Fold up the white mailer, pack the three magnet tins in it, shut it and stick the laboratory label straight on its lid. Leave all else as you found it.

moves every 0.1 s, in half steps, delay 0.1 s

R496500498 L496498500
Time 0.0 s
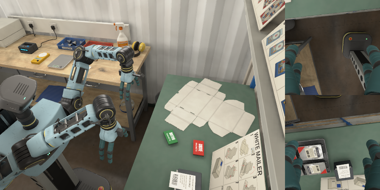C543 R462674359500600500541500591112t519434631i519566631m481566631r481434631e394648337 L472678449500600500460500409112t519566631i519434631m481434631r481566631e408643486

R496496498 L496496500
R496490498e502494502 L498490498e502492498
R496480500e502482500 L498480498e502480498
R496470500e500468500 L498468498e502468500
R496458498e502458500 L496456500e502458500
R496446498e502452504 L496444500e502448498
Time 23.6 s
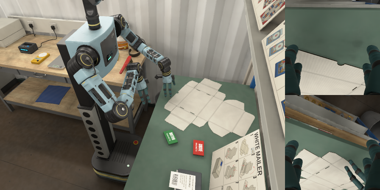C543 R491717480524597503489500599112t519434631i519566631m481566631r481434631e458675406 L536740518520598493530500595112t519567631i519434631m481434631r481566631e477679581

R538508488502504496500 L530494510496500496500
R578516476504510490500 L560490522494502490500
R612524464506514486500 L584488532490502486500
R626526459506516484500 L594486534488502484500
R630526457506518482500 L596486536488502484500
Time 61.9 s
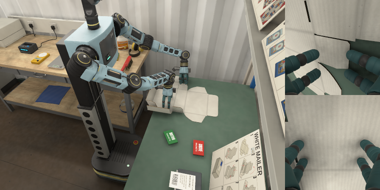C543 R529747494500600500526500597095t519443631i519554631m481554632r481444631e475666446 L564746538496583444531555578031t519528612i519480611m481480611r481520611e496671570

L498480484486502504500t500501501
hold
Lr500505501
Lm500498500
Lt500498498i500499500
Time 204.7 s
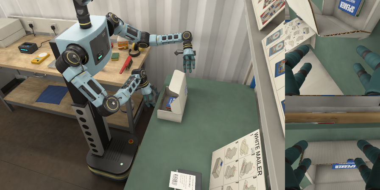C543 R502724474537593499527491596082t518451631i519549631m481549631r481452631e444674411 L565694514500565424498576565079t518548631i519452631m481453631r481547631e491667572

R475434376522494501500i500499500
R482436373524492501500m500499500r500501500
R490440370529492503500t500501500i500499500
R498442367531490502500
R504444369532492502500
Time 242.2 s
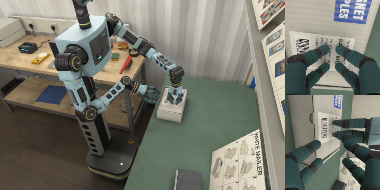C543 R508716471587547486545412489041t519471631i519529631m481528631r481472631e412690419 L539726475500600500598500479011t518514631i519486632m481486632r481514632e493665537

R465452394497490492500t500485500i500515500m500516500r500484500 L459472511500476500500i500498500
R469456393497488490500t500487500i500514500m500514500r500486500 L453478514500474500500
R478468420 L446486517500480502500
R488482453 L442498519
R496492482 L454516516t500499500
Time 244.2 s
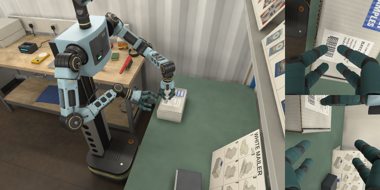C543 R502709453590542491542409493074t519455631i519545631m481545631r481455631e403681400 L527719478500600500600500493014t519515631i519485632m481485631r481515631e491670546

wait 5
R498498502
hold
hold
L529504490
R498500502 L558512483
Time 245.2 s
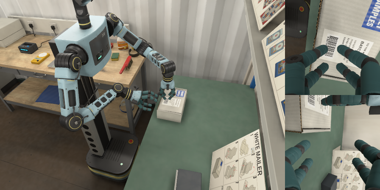C543 R502708453590542491542409493074t519455631i519545631m481545631r481455631e403681400 L527719478500600500600500493014t519515631i519484632m481485631r481515631e491670545

L574518477
L572522477
L554524483
L535526492
L518526498
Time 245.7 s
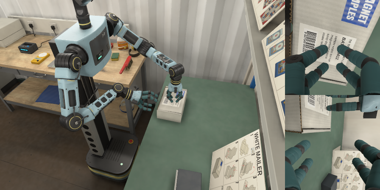C543 R502709453590542491542409493074t519455631i519545631m481545631r481455631e403681400 L539724474499600500600501493014t519515631i519484632m481485631r481515631e494664534

L506524499
L502522502
L500516500
L498498502
L496482502t499500500
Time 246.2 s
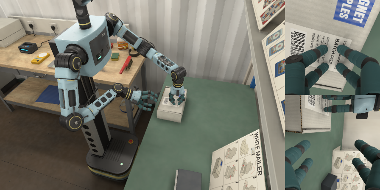C543 R502709453590542491542409493074t519455631i519545631m481545631r481455631e403681400 L541727474501600500600499493014t519515631i519484632m481485631r481514631e493663533

L498480502
L498482500
hold
hold
hold
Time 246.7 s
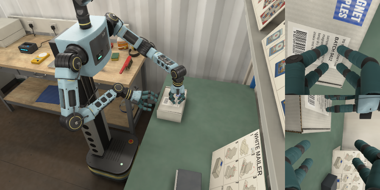C543 R502709453590542491542409493074t519455631i519545631m481545631r481455631e403681400 L541725473500600500600500493014t518515631i519484632m481485631r481515631e494663533

hold
R498496498t500494500i500505500m500506500r500494500 L505478528500494500500t500504500i500496500m500495500r500504500
R495492495i500506500 L510458551500486500500t500506500i500495500m500494500r500506500
R495488493t500490500i500510500m500510500r500490500 L516444577496480500500t500510500i500490500m500490500r500510500
R495486493t500495500i500506500m500506500r500494500 L518442593492478503500t500505500i500495500m500495500r500505500
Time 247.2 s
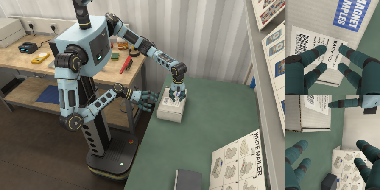C543 R502708452590542492542409493086t519448631i519551631m481551631r481449631e403680399 L543720479501600500600499499025t518521631i519480632m481480631r481520631e495664540

R495486491t500491500i500510500m500510500r500490500 L519446606486476504500t500514500i500486500m500486500r500515500
R495486491t500494500i500506500m500506500r500494500 L519452617480476504500t500505500i500495499m500495500r500505500
R495488491t500490500i500511500m500511500r500489500 L519456623476474505500t500515500i500485499m500485500r500515500
R495488491 L518458629475474507500t500504500i500495500m500495500r500505500
L516460631473472507500t500514500i500485500m500485500r500515500
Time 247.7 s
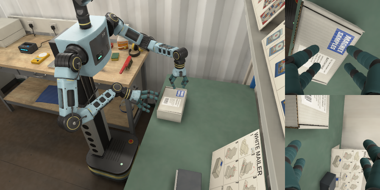C543 R501705450590542492542409493112t519436631i519564632m481564631r481436631e402679397 L547711500499599486599503515054t518536631i519466631m481466632r481534631e494667562

L517462633473472507500t500504500i500495500m500494500r500505500
L516462631472472505500t500515500i500484500m500484500r500516500
L518464625472474505500t500522500i500477500m500476500r500524500
L513472589480482504500t500522500i500477500m500476500r500524500
L506484552t500515499i500483499m500483499r500517499
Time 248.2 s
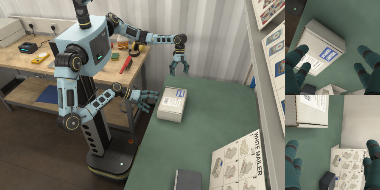C543 R501705450590542492542409493112t519434631i519566631m481566631r481434631e402678396 L551704525499595468594512532101t518560632i519442632m481442632r481558632e487666581

hold
hold
L498498500500498500500
hold
hold
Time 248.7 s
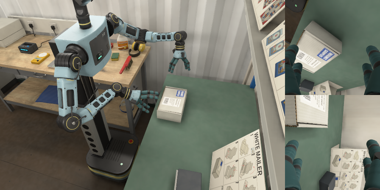C543 R501705450590542491542409493112t519434631i519566631m481566631r481434631e402678397 L551703527499594466593513533112t518565631i519434631m481434631r481566631e486665583

hold
hold
hold
hold
hold
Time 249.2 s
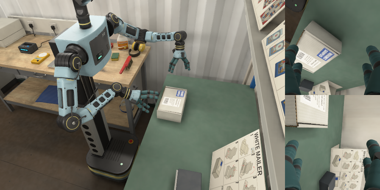C543 R501705450590542491542409493112t519434631i519566631m481566631r481434631e402678397 L551703527499594466593513533112t518565631i519434631m481434631r481566631e486665583

hold
hold
hold
hold
hold
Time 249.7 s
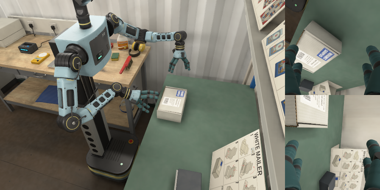C543 R501705450590542491542409493112t519434631i519566631m481566631r481434631e402678397 L551703527499594466593513533112t518565631i519434631m481434631r481566631e486665583

done
